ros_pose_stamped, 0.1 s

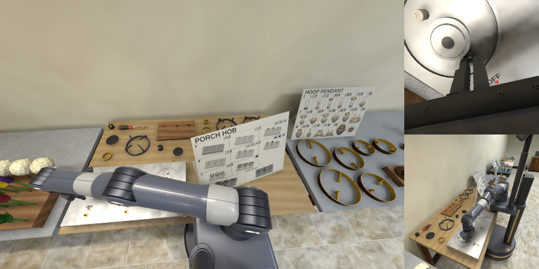R 214 671 79, 0 -1 -100, -46 -89 1, 8. Base. Camera 13 150 778, 59 -5 -81, -9 -100 0
pose: {position: {x: 0.2138, y: 0.6714, z: 0.0787}, orientation: {x: 0.971, y: -0.237, z: 0.002, w: 0.005}}
gripper: {position: 0.0083}
base: {forward: 0.0000, left: 0.0000, turn_left: 0.000}

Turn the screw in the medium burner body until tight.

pose: {position: {x: 0.2146, y: 0.6729, z: 0.0789}, orientation: {x: 0.933, y: -0.361, z: 0.002, w: 0.001}}
gripper: {position: 0.0123}
base: {forward: -0.0001, left: 0.0000, turn_left: 0.000}
